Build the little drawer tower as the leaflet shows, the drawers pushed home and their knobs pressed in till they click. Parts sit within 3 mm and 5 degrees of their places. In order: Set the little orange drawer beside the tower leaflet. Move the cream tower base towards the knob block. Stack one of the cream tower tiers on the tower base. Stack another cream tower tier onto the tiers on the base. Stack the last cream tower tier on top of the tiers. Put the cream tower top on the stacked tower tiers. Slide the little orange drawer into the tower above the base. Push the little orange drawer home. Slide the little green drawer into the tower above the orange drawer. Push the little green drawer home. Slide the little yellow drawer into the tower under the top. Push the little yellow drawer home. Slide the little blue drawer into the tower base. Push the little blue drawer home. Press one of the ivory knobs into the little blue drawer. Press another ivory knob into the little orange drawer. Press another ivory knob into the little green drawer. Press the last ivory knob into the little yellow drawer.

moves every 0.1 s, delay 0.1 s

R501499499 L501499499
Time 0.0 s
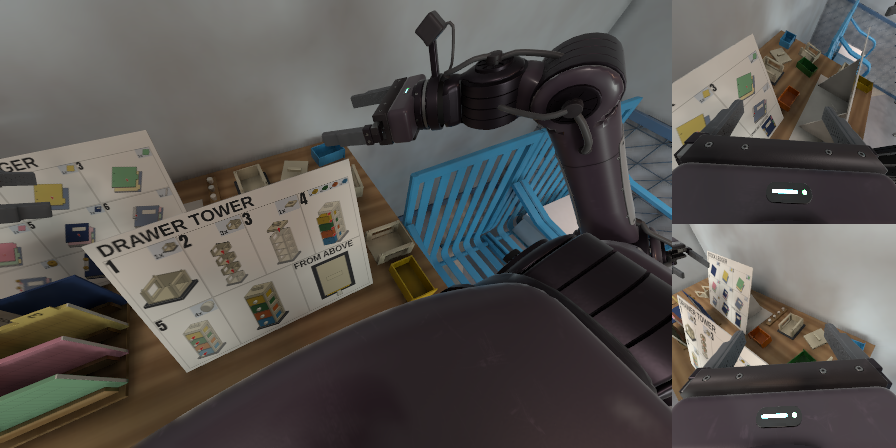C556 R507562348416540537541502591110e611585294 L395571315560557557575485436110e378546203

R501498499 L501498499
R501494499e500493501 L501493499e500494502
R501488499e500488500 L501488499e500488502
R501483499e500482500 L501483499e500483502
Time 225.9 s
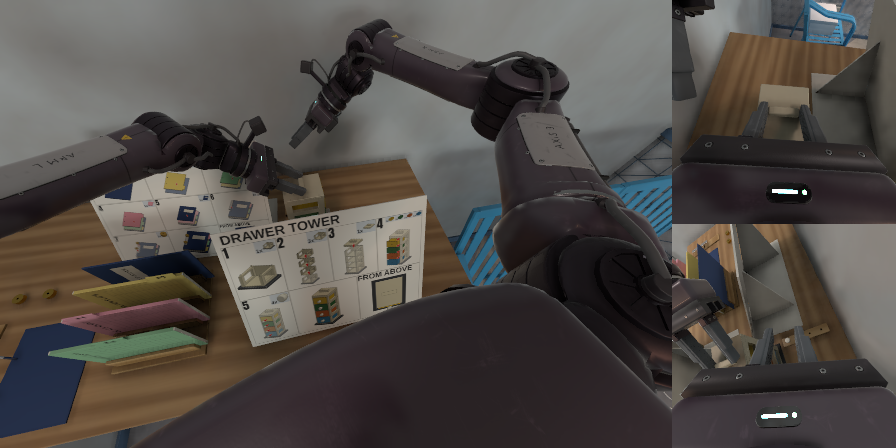C556 R477606388430569483504528596028e569549336 L485612356575564517522500402043e408543272

R491551494510491503500
R491551494509491503500
R492549494509491504500
R492546493509492504500
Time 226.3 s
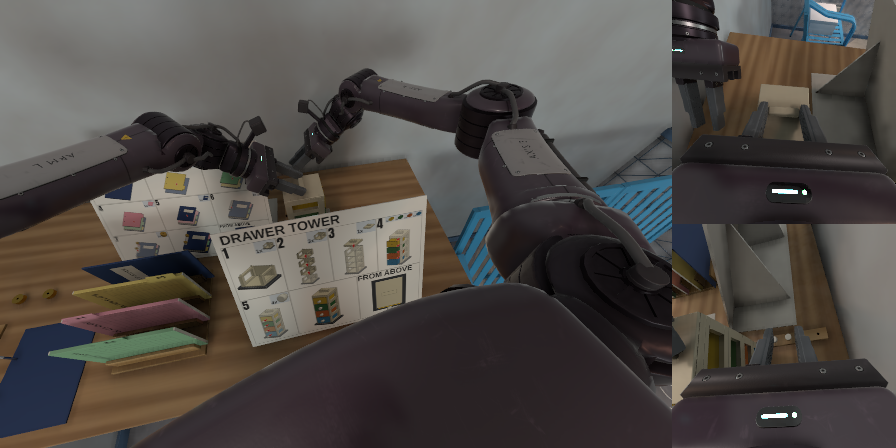C556 R473630386429568482485511598028e564558336 L485612356575564517522500402043e408543272

R494535495507494502500
R496522497505496501500
R498510498
hold
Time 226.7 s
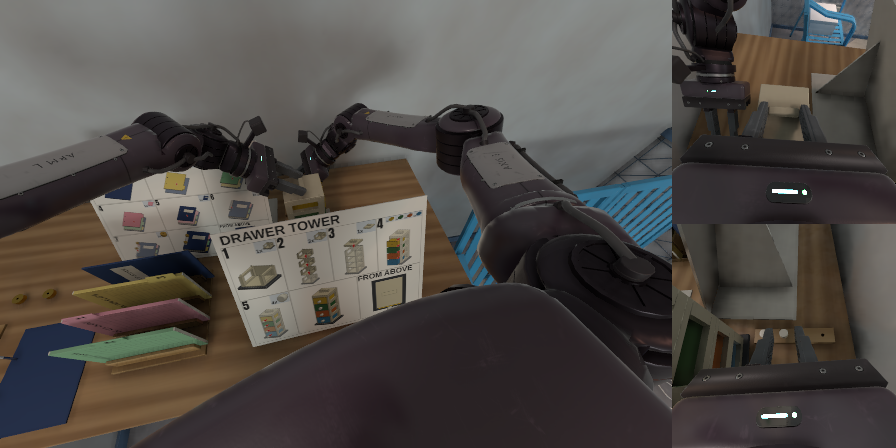C556 R470645385428567481475500597028e559566336 L485612356575564517522500402043e409543271

R500499498500500500500
hold
R499500499
R495506497
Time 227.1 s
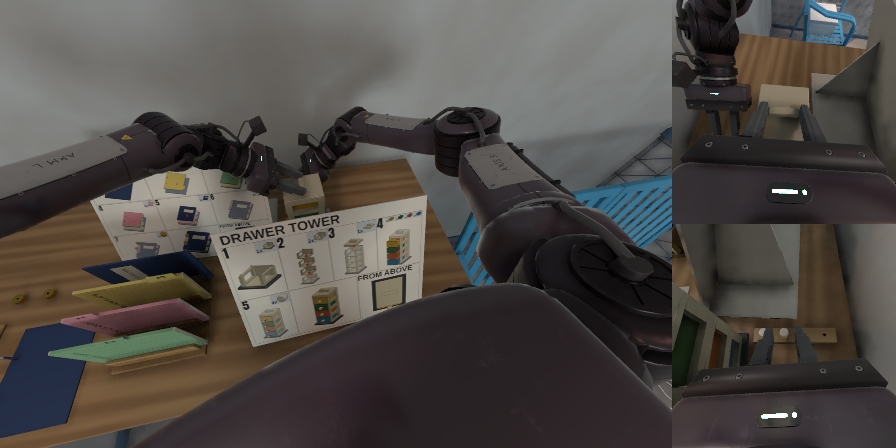C556 R470646384428567481475500597028e559566336 L485612356575564517522500402043e409543272

R492514495
R490518494
R490517495500500500500
R492513496
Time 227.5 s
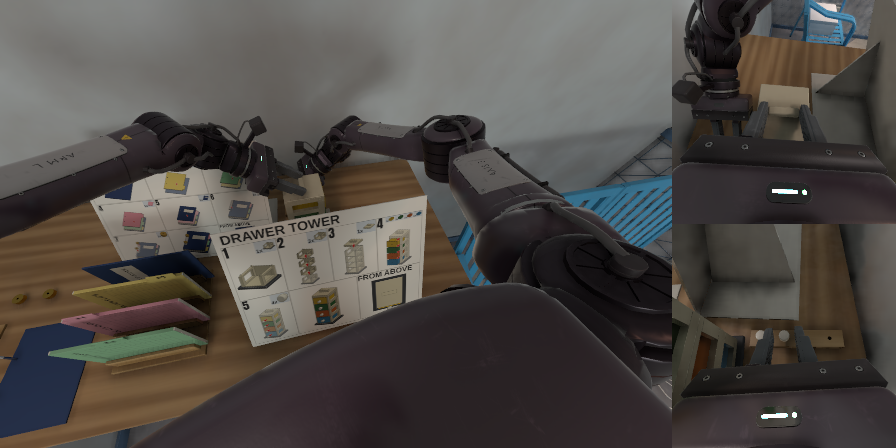C556 R466653383428567481474500597028e555569335 L485612356575564517522500402043e409543272

R495508497500500500500
R498504497
hold
hold
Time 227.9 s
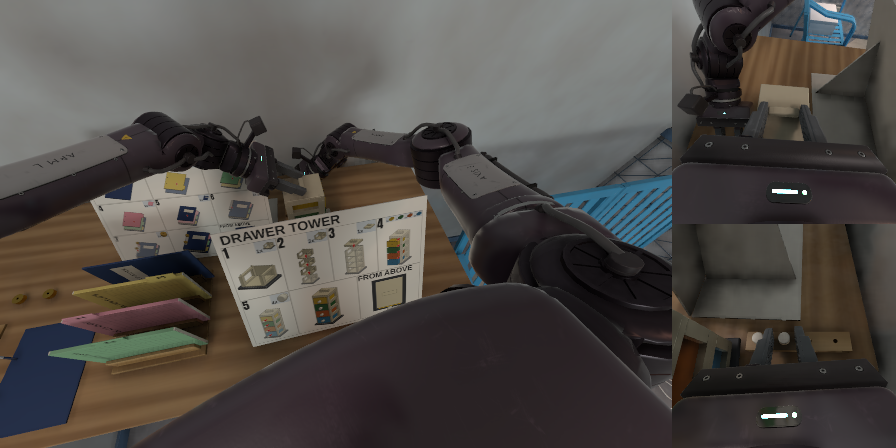C556 R465656383428567481474500597028e551572334 L485612356575564517522500402043e409543272

R500499499500500500472
hold
hold
hold
R500499498
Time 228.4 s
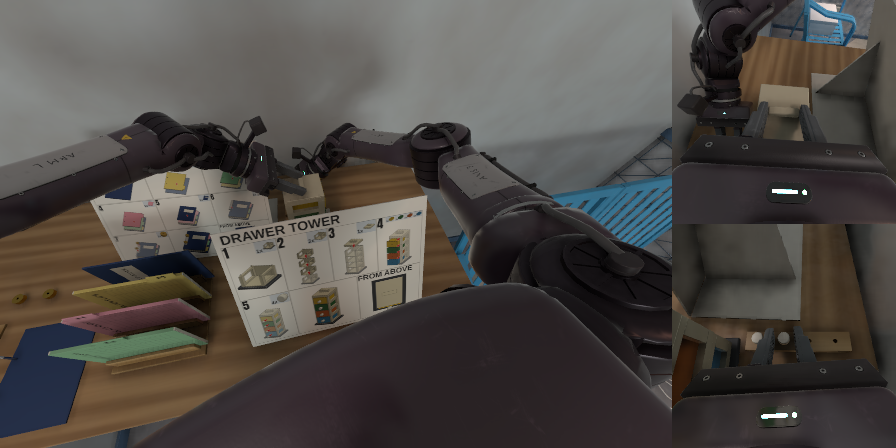C556 R465656383428567481474500597026e550572334 L485612356575564517522500402043e409543272

hold
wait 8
R500498498
hold
hold
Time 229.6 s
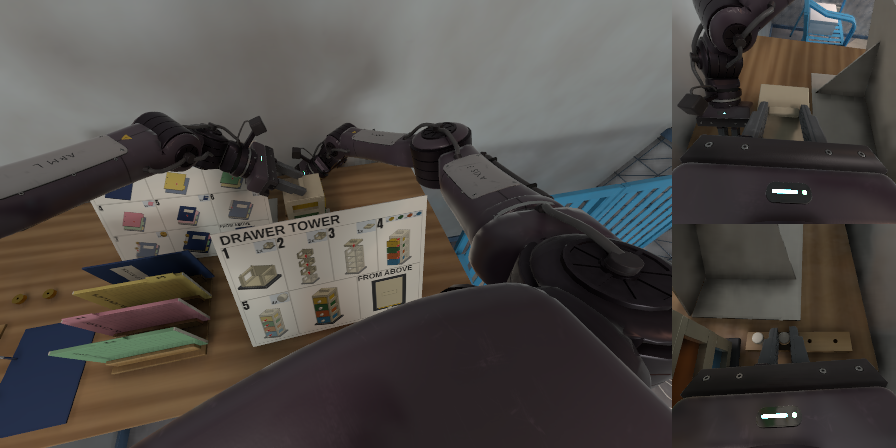C556 R465656383428567481474500597014e551572334 L485612356575564517522500402043e409543272

hold
R500492498
R500484498
R503478499499501500500
R507477500498503499500
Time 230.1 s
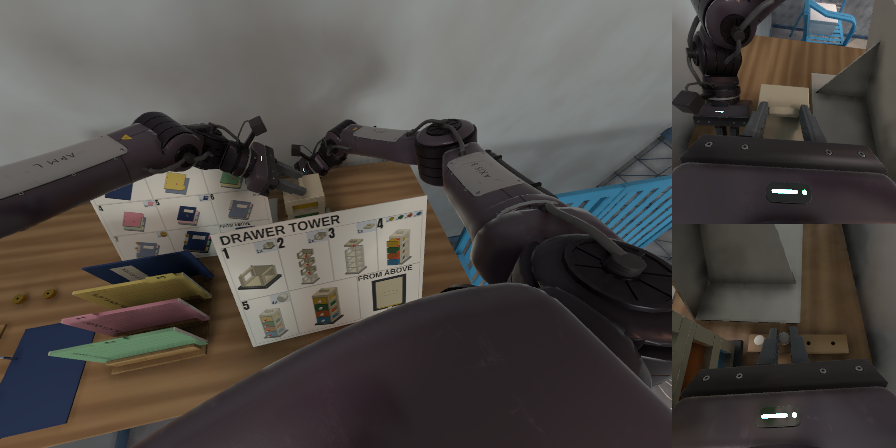C556 R465653383428567481474500597014e553570335 L485612356575564517522500402043e409543272

R517484505495508498500
R528493509490513497500
R540498512486519497500
R548499514484523496500
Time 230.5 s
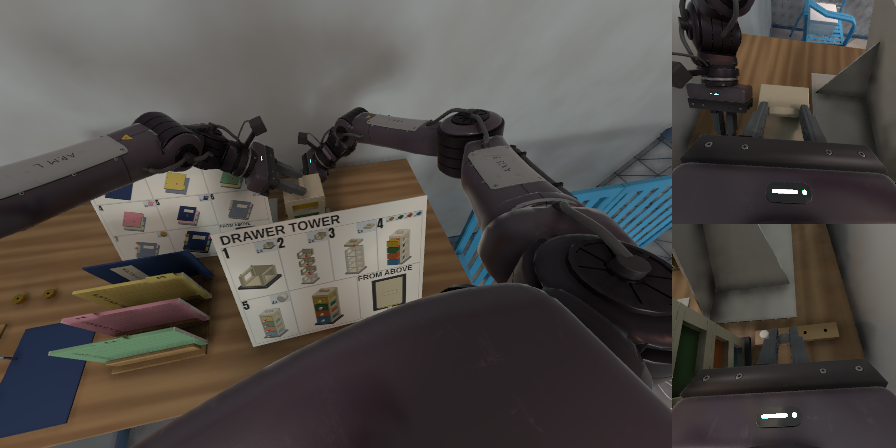C556 R472646385428567484486509599014e561567335 L485612356575564517522500402043e409543272

R552499514481526495500
R553497512479528495500
R552496508477530496500
R549494504476531496500
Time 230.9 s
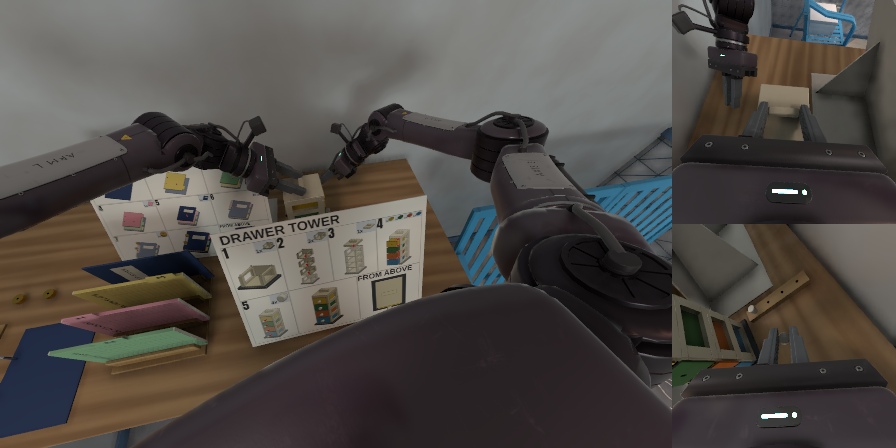C556 R494646391428569493526536590014e577567331 L485612356575564516522500402043e408543272

R542492500475530496500
R533490495474530497500
R526489491473530497500
R522488489472530497500
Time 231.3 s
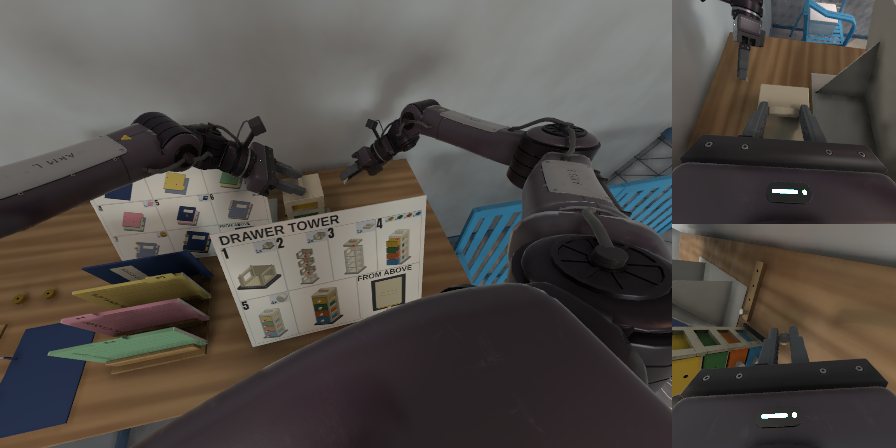C556 R513643392430571500562561549014e590566325 L485612356575564516522500402043e408543272

R515488487472530498500
R508488483471530498500
R500488480470529498500
R493488477470528498500
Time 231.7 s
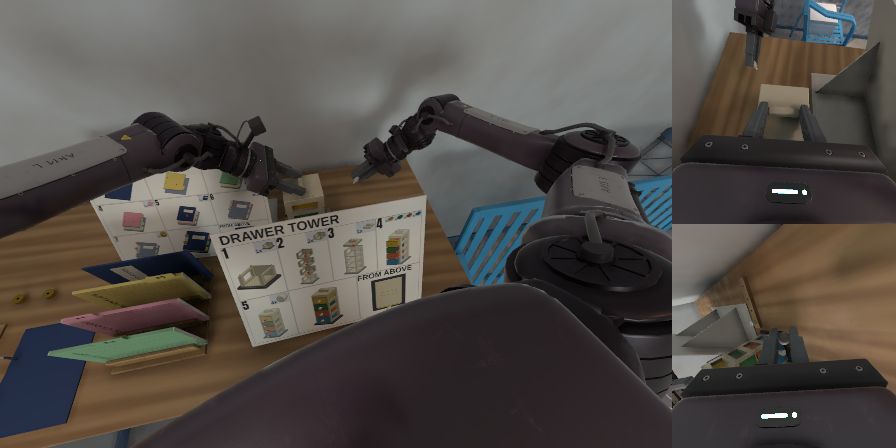C556 R520638387432574501573567488014e598565319 L485612356575564516522500402043e408543272

R487488474470528498500
R484488472469527497500
R480488470469527497500
R478488468470526496500
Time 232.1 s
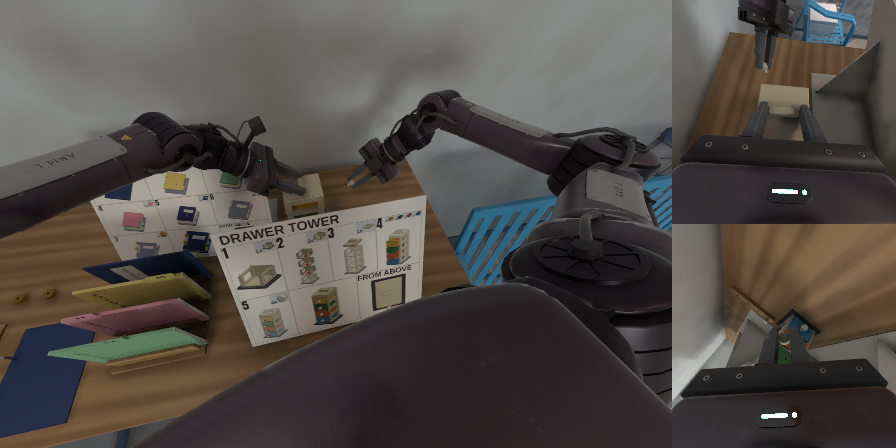C556 R516633378434575496560551438014e601565317 L485612356575564516522500402043e408543272

R480490470473523496500
R482491474477519497500
R487493480483514497500
R492496487489509498500
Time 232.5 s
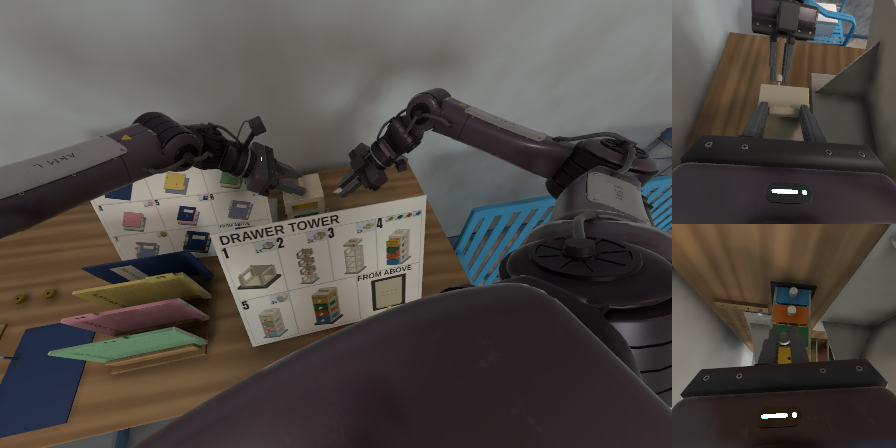C556 R507628364434574488530510405014e601567316 L485612357575564516522500402043e408543272

R496498493
hold
R500499499500500500500
hold
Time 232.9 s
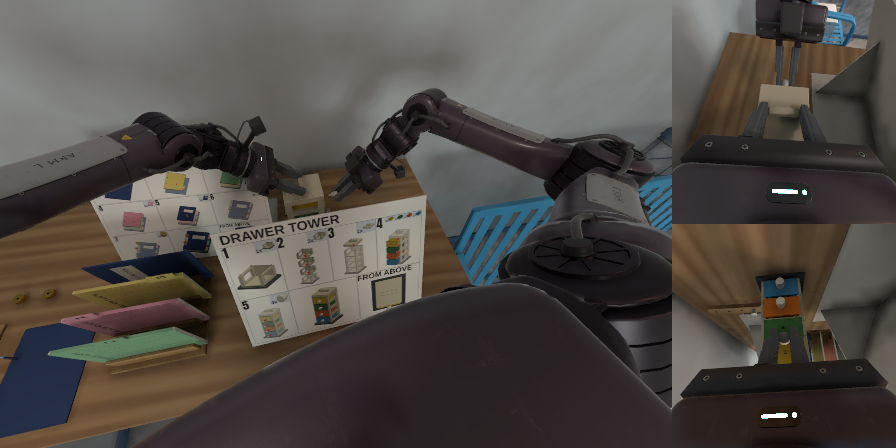C556 R505628361435574485522500402014e601567316 L485612357575564516522500402043e408543272

hold
hold
R499499499
R499499500
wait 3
R498505498
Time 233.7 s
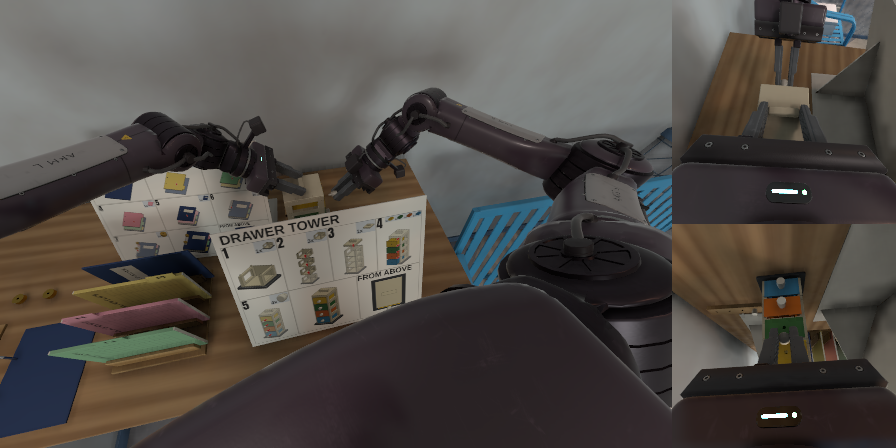C556 R504627361435574485522500402014e601567317 L485612357575564516522500402043e408543272

R497511498
R497515498
R496515498
R495511498
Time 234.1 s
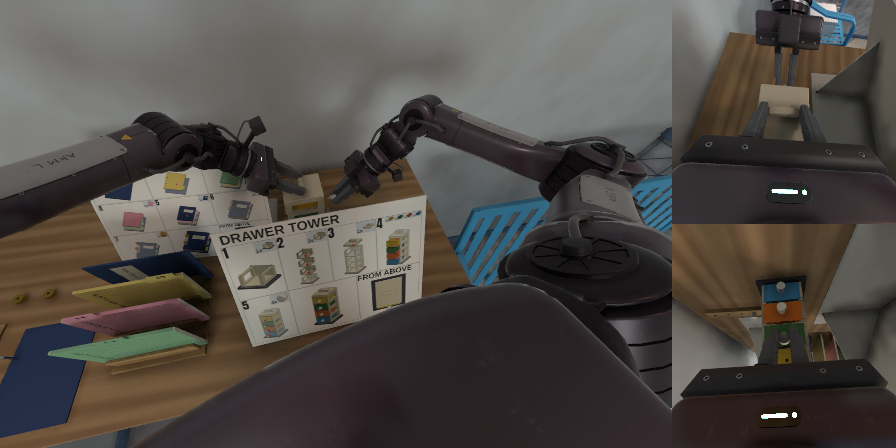C556 R503632361435574485522500402014e600569317 L485612357575564517522500402043e408543272

R495506498
R496502498
hold
hold
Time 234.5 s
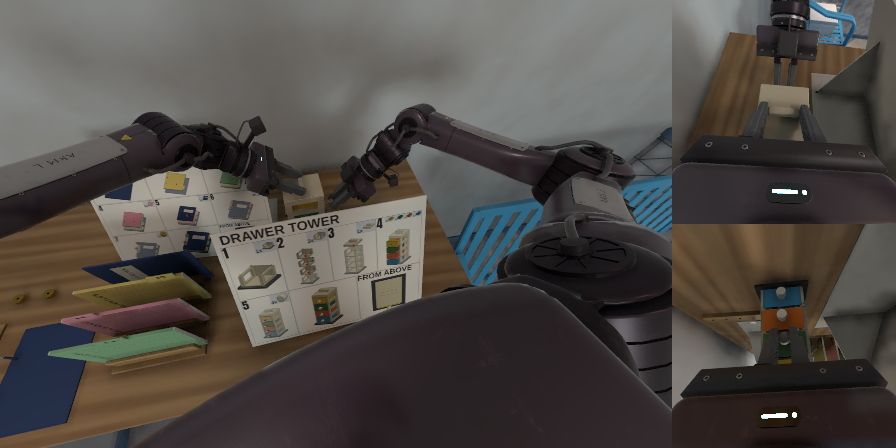C556 R502635360435574485522500402014e599571317 L485612357575564517522500402043e408543272

hold
R498499499
R496499498
R495499498
R495499498
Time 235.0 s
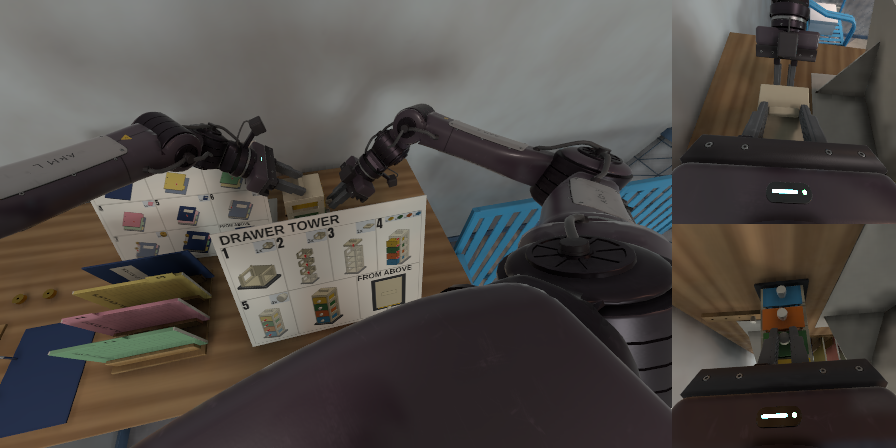C556 R501635360435574485522500402014e598571318 L485612357575564516522500402043e408543272

hold
hold
hold
R497499498
R495499497
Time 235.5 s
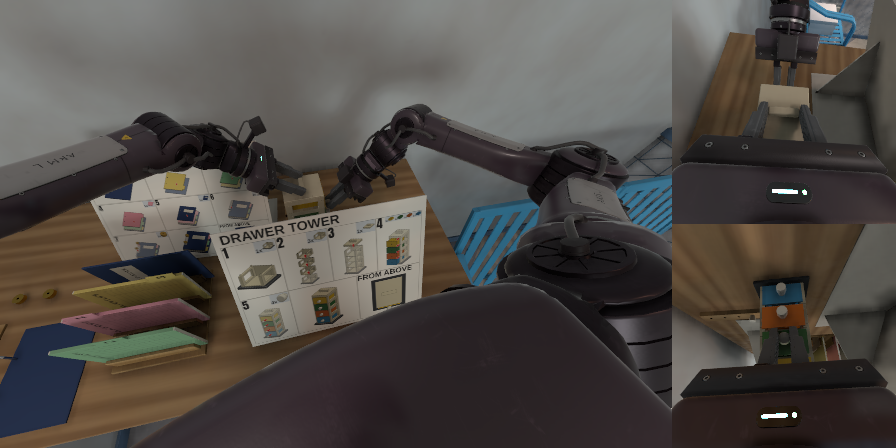C556 R500635360435574485522500402014e598571318 L485612357575564517522500402043e408543272

R494499497
R494499498
hold
hold
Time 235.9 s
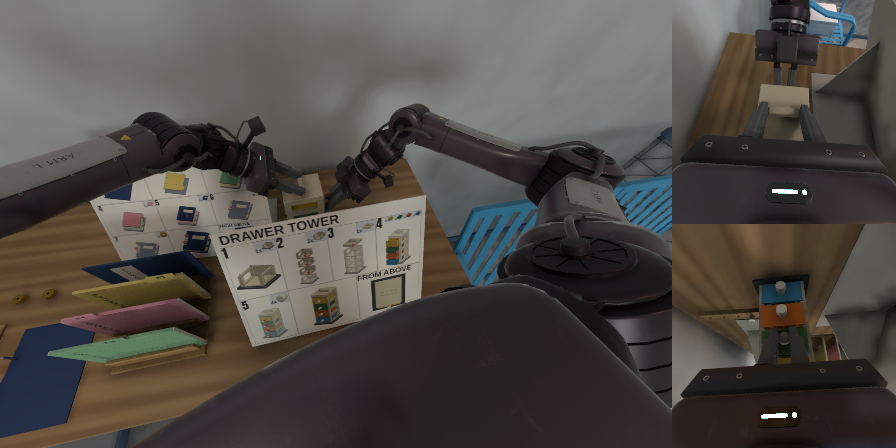C556 R498635360435575485522500402014e597572318 L484612357575564517522500402043e408543272

R498499498500500501500
R501499499
R504499500
R506500500
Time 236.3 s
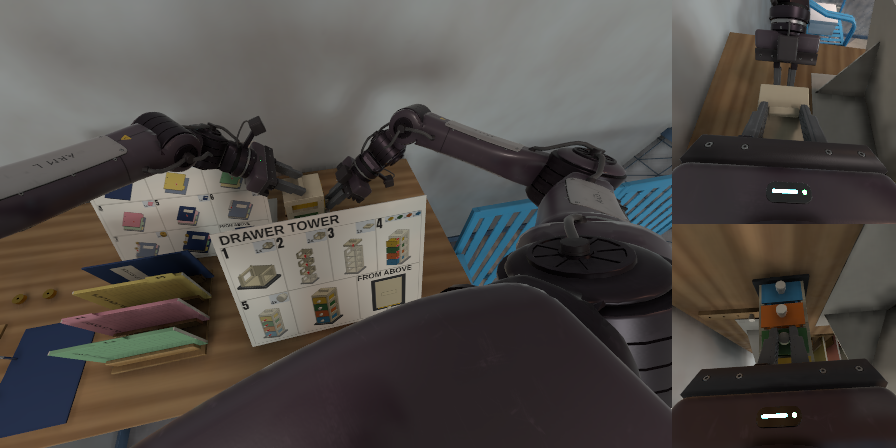C556 R499635360435574485522500402014e597572318 L485612357575564517522500402043e408543272

R504500500
hold
hold
R496499498
R494499498500501500515
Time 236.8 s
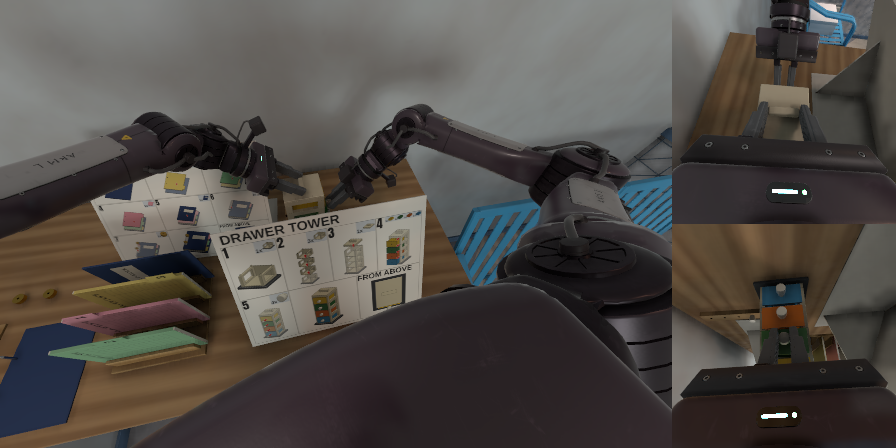C556 R500635360434574485522500402014e598571318 L485612357575564517522500402043e408543272

R495499498500500500514
R497499499500500500500
hold
R500500499
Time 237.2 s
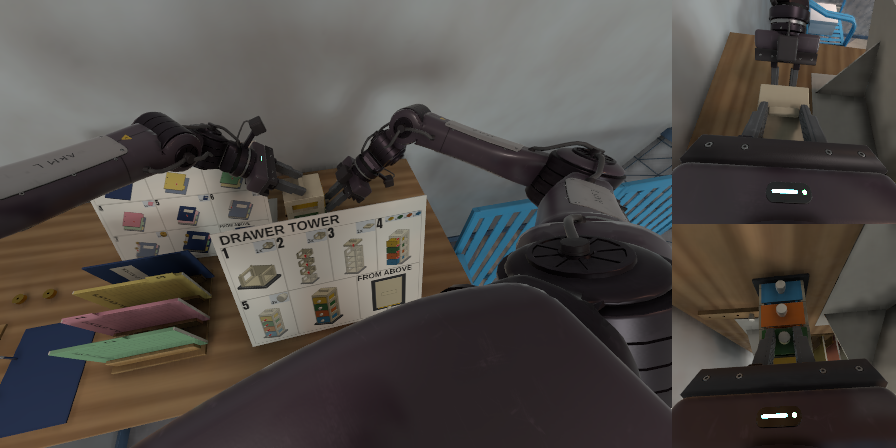C556 R498635360434574485522500402029e597572318 L485612357575564517522500402043e408543272

hold
hold
hold
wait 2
R509496501
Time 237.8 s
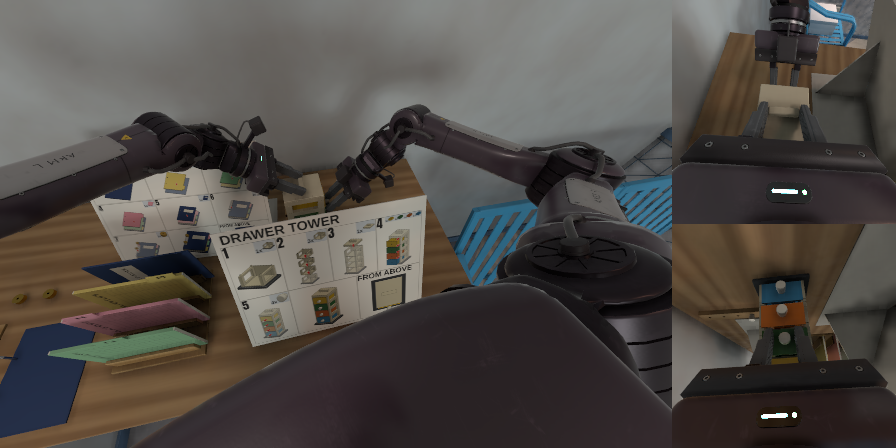C556 R499635360434574485522500402028e597572318 L485612357575564517522500402043e408543272

R518491503
R518483506502497501500
R511475509505493501500
R501465512509489502500e494489508
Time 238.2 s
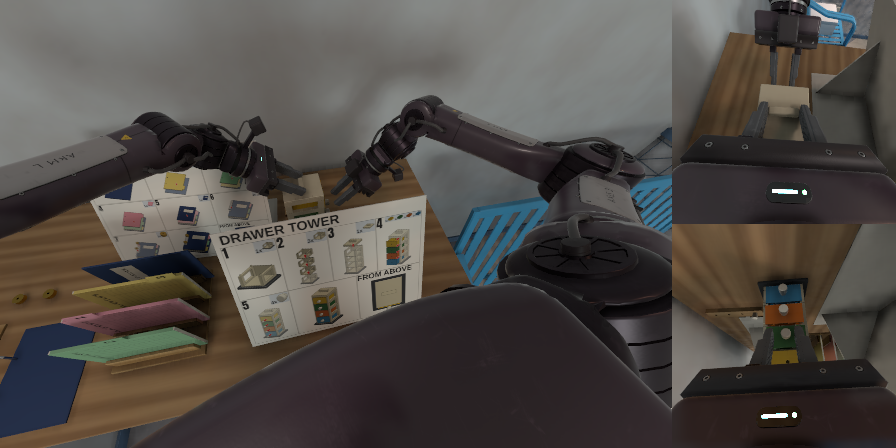C556 R505630362434574485525502403028e600569317 L485612357575564517522500402043e408543272

R491457514512486504500e487489514
R487452515513483504500e481488517
R486450515514482504500e478483520
R486454514514482504500e479474519
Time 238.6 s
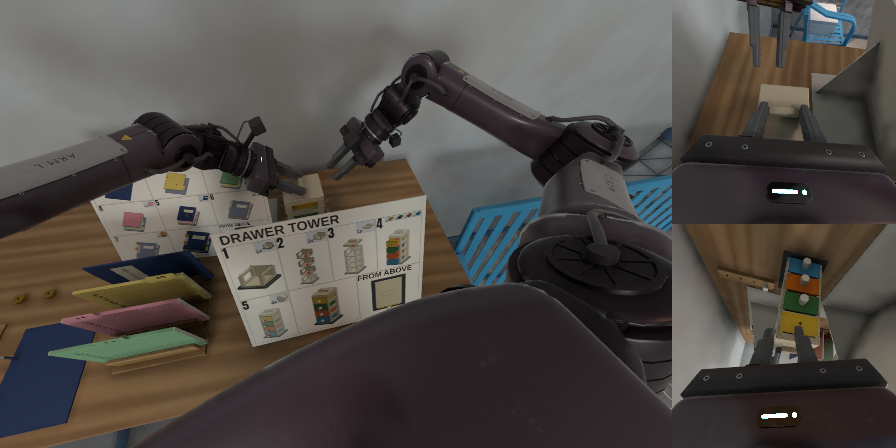C556 R502614368434573484542518411028e596564322 L485612357575564517522500402043e408543272

R486459513514481505500e478472517
R487465512515481505500e479473514
R487472511515482505500e480474511
R487480509515482505500e482476510
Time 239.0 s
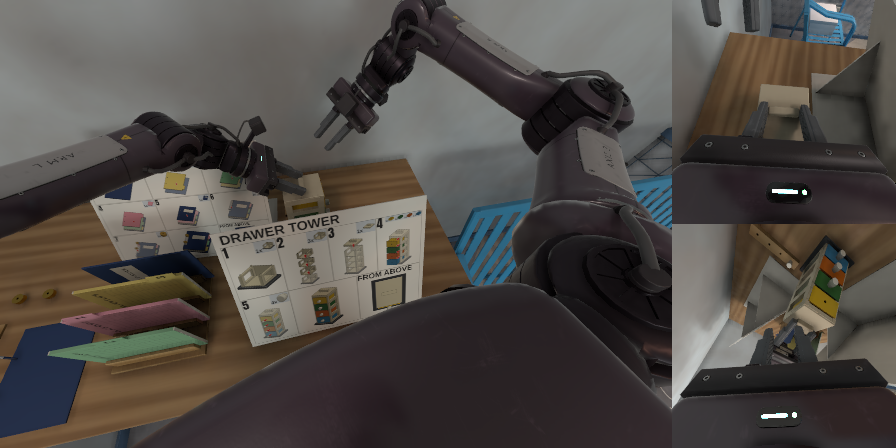C556 R496594375434572480565542436028e588552328 L485611356575564517522500402043e408543272

R486487507516481506500e482479507
R484493506518478507500
R483497506521474508500
R481499506523471509500
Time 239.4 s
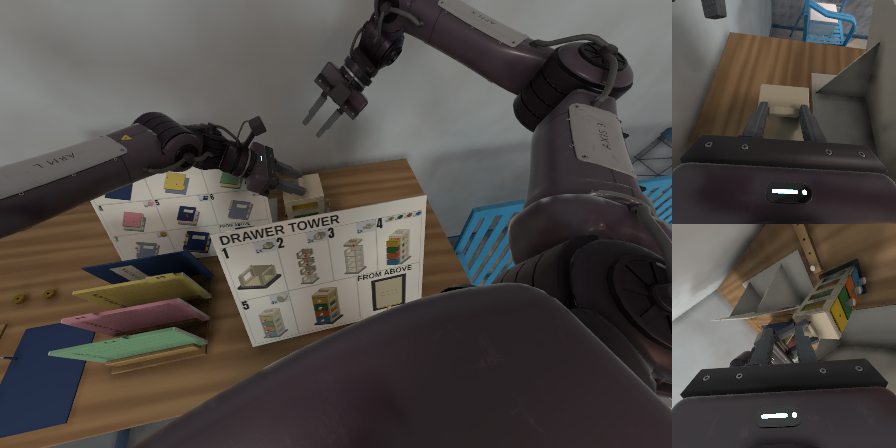C556 R490589379434571478575561473028e581543332 L485612356575564517522500402043e408543272

R479499507525470510500
R478499507526470511500
R479499506525469512500
R480499507525469512500
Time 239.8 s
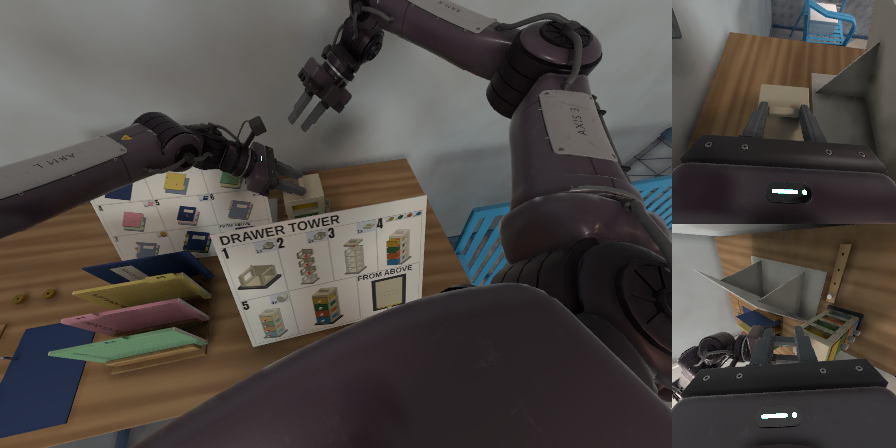C556 R481589383434570474563571531028e570539335 L485612356575564517522500402043e408543272

R479499507525471512500
R481500505523474511500
R485502504520477510500
R489506502516480509500
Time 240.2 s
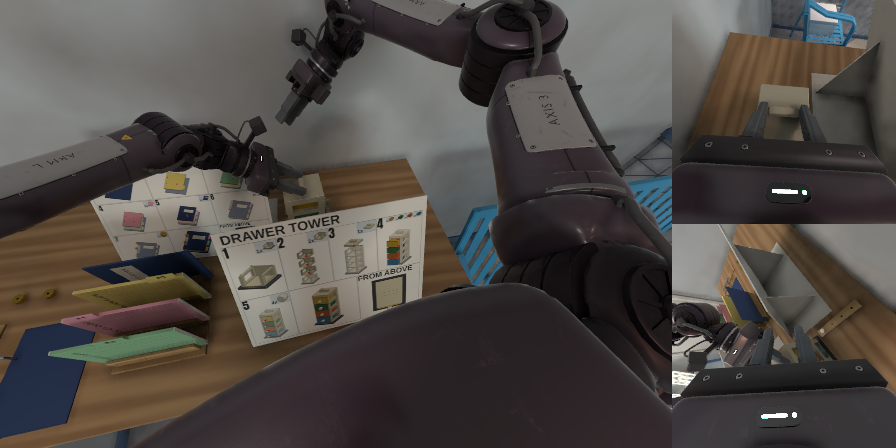C556 R473589386434569470528559575028e558534336 L485612356575564517522500402043e409543272

R491512499514483507500
R494520496513485507500
R496526495512486507500
R498533493512486507500
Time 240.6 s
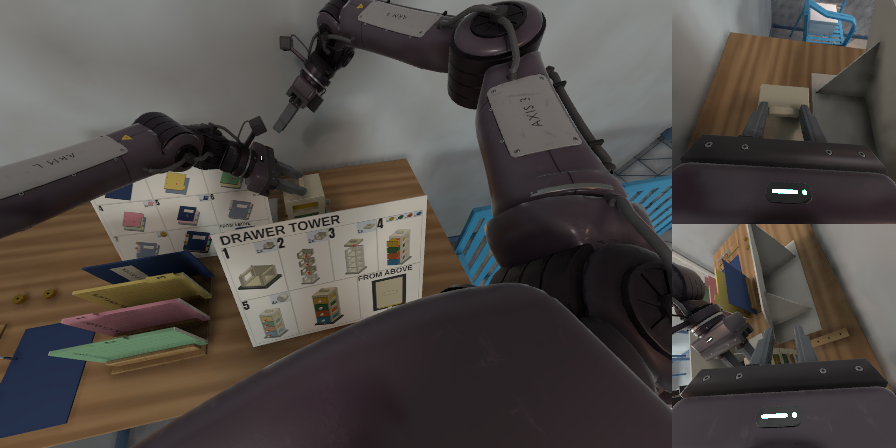C556 R470596386435568468500543590028e554535336 L485612356575564517522500402043e409543272

R499540491512486507500
R501546489512486507500
R502550488511487507500
R503552488511488506500
